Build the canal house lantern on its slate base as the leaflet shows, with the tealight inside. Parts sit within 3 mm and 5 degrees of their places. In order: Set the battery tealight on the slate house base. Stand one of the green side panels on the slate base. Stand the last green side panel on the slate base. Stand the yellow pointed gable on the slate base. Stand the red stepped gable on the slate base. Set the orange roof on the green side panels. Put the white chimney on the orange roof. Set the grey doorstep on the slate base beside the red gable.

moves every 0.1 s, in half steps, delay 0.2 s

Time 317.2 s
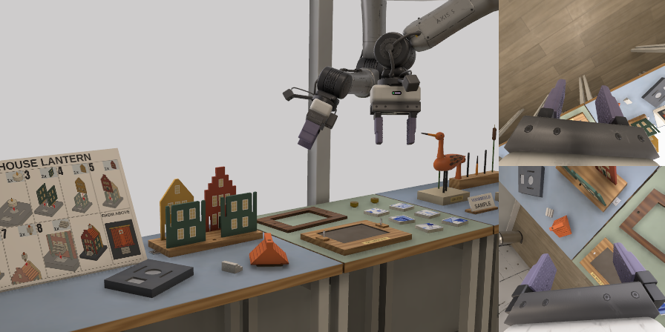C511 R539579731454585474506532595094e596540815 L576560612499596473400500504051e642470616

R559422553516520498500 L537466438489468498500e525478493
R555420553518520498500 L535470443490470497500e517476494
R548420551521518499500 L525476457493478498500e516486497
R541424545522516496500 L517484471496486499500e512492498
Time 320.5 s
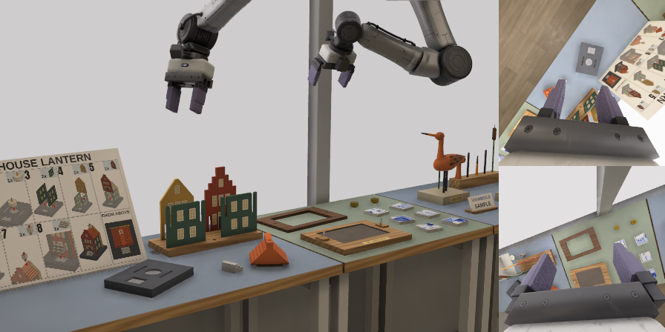C511 R558545791474588540591508542094e645533787 L462550660483593467411500546051e525463627

B509511431
B507511437
B506510442
B506509449
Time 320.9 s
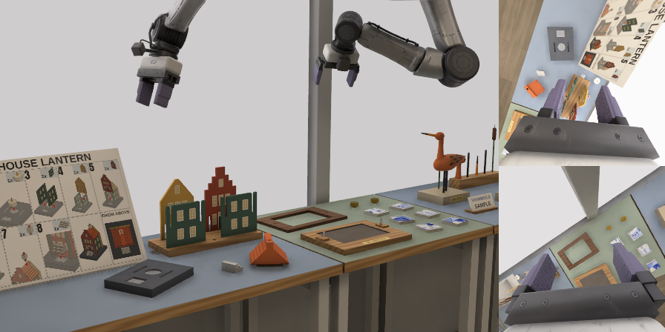C511 R563545797483588545597508521094e648533775 L441549691476593471424500565051e495463646

B504508455
B503507462
B503505470
B502503478
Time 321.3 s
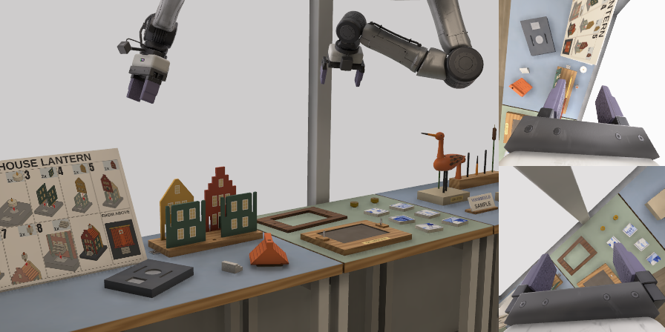C511 R568545800489588547599509507094e649533765 L432549712472593475433500574051e477463662

B500502487
B500501495
hold
hold
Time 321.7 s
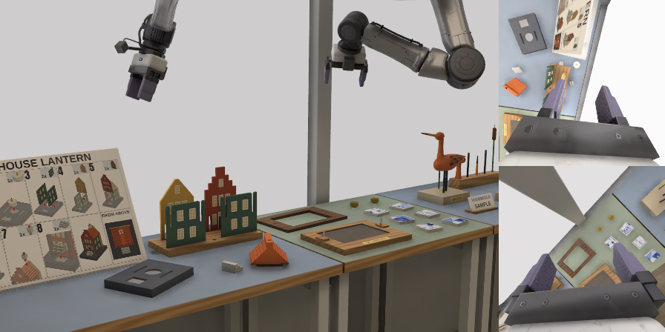C511 R571545802493588547600508500094e649533760 L429550723470593477439500579051e471463670

hold
hold
R500506500 L500506500
R500516500e500516500 L500516500e500516500
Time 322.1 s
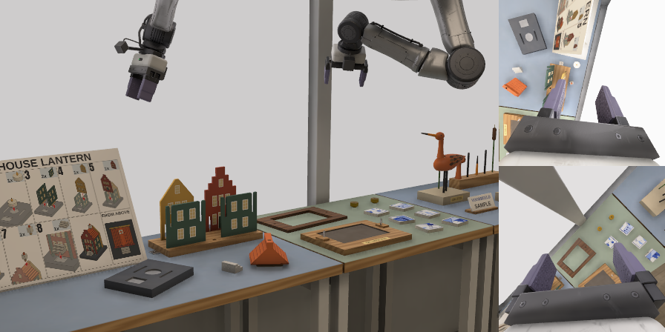C511 R571545802493588547600508500094e649533760 L429550723470593477439500579051e470463670

R500526500e498532501 L500526500e500528500
R500534500e498540501 L500536500e499538498
R500544500e502540499 L500544500e501542502
R500554500e504540501 L500554500e499548504
